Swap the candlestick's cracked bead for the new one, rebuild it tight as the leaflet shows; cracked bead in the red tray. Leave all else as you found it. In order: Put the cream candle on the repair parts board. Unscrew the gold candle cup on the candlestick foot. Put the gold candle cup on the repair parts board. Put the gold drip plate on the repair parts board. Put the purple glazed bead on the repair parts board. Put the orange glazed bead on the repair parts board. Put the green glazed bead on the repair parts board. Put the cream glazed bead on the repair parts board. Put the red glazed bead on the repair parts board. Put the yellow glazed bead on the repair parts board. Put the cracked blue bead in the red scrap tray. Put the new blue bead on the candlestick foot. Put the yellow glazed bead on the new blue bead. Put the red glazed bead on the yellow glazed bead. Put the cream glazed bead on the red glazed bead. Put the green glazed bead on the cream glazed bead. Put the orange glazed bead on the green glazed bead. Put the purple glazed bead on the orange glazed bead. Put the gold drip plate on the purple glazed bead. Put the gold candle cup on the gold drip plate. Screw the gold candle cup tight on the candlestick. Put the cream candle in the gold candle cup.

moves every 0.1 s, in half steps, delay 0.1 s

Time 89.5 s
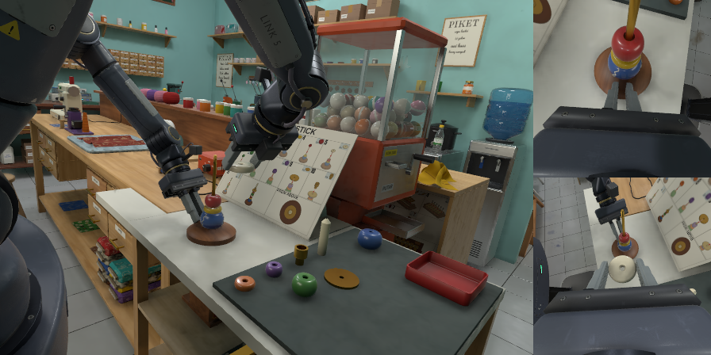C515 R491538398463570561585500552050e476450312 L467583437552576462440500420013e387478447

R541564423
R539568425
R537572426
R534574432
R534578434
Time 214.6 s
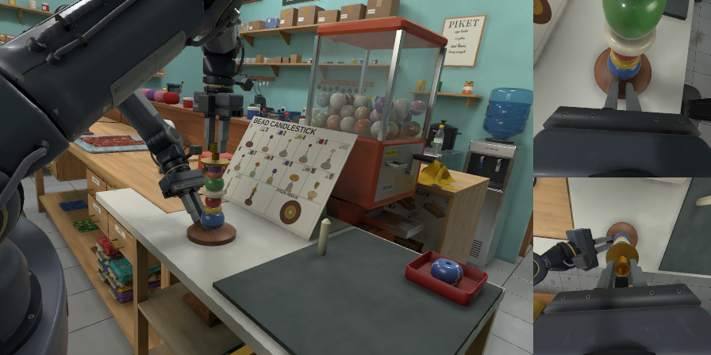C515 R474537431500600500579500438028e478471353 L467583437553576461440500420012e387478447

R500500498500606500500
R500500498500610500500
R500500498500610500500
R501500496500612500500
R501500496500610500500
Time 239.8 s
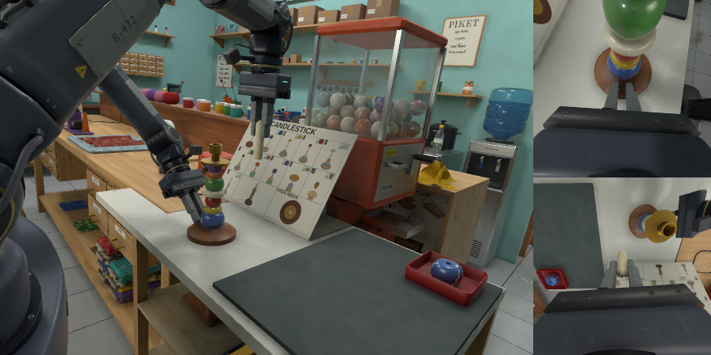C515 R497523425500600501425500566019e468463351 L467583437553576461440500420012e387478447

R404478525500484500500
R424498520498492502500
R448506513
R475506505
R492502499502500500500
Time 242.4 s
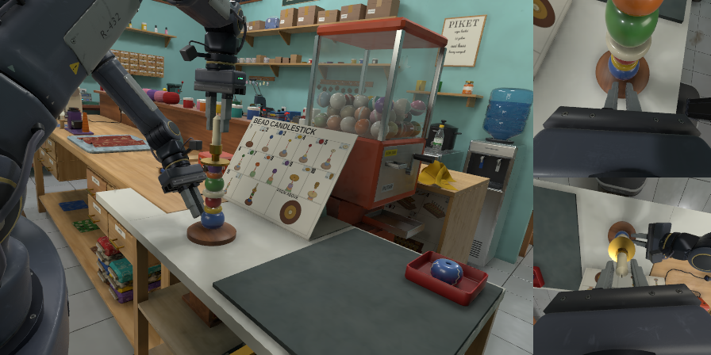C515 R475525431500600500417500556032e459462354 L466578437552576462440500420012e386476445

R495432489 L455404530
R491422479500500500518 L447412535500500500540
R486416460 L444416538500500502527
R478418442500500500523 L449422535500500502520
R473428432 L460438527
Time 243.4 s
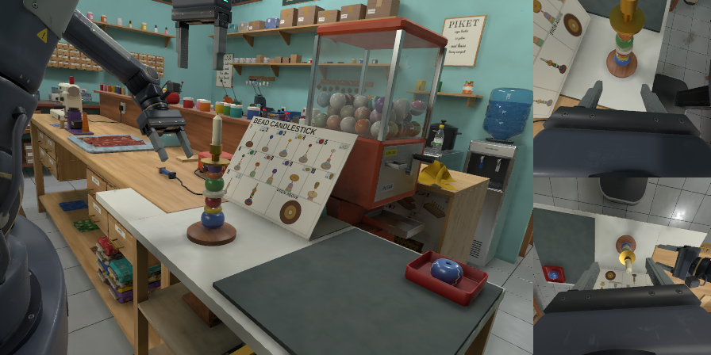C515 R467493412500600500417500556084e455449336 L448547450552577462441500419070e368458430

hold
hold
hold
hold
hold
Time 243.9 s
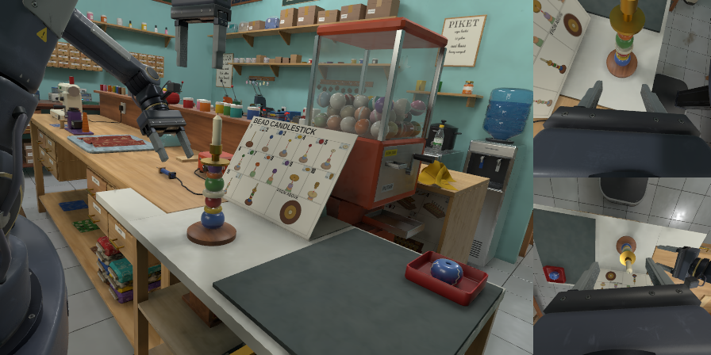C515 R467493412500600500417500556084e455449336 L448547450552577462441500419070e368458430

hold
hold
hold
hold
hold
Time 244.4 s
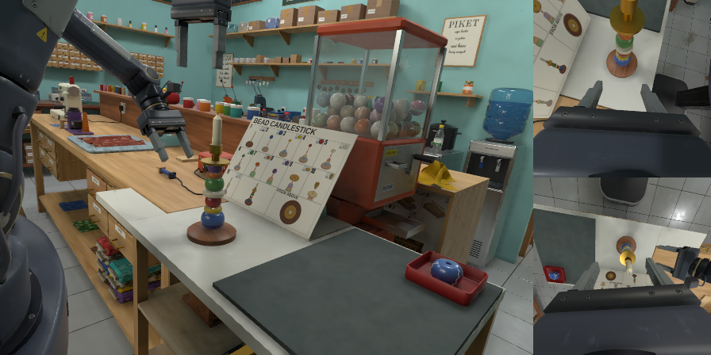C515 R467493412500600500417500556084e455449336 L448547450552577462441500419070e368458430

done
